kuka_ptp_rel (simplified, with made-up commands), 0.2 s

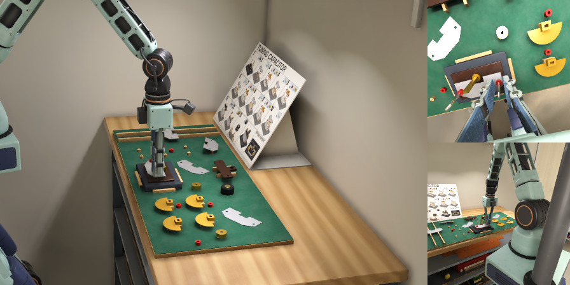R joints 14 30 -15 112 12 40 -24, 432 -202 70, 0 0 -100, -22 -97 0, 21. Torso joints 377. Base. Camera -244 -1776 851, 44 81 -38, 89 -46 3

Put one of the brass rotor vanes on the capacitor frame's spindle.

PTP_REL {A1 -0.92, A2 -3.68, A3 -1.04, A4 -1.36, A5 -1.71, A6 4.97, A7 1.41}
